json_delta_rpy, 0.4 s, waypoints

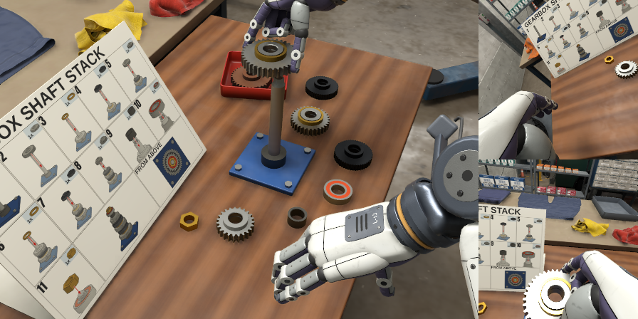R 668 -282 972, 28 42 -87, 84 -54 1, 62, tips 14 -6 124, 13 97 126, 6 45 63, -10 43 56, -22 41 51. L 544 120 928, 0 0 -100, -100 0 0, 96, tips 15 12 123, 21 -106 124, 4 -106 125, -13 -107 122, -28 -104 102. Base. Camera 600 469 1435, 11 -72 -69, -99 -16 0

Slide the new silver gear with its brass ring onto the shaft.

{"right": {"position": {"x": -20.5, "y": 18.0, "z": -5.7}, "rotation": {"roll": 0.1, "pitch": 0.5, "yaw": 1.3}, "grip": 0.49, "thumb": {"thumb_x": 3.7, "thumb_y": 39.1, "thumb_z": -0.1}, "index": {"index_x": 3.0, "index_y": -35.6, "index_z": 0.2}, "middle": {"middle_x": 0.0, "middle_y": -0.3, "middle_z": 0.2}, "ring": {"ring_x": -0.2, "ring_y": 0.3, "ring_z": -0.3}, "little": {"little_x": 0.5, "little_y": 0.0, "little_z": 0.0}}, "left": {"position": {"x": -0.9, "y": 0.3, "z": 0.5}, "rotation": {"roll": 0.0, "pitch": -0.1, "yaw": 0.0}}}
